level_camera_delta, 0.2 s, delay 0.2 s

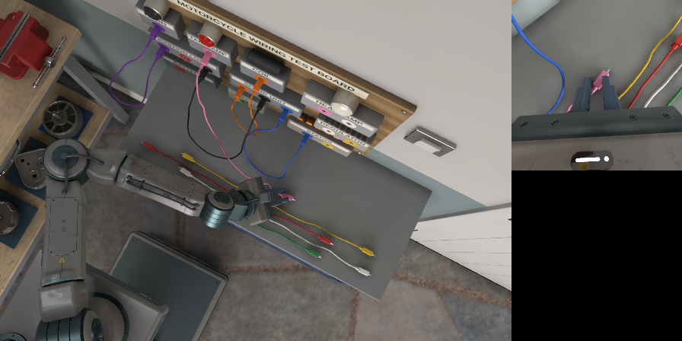R 72 1313 140, 72 66 22, 30 -1 -95, 16. Base. Camera 1335, 0 99 16, 100 0 0

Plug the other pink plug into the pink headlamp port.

R501504500500500500495 B500500500
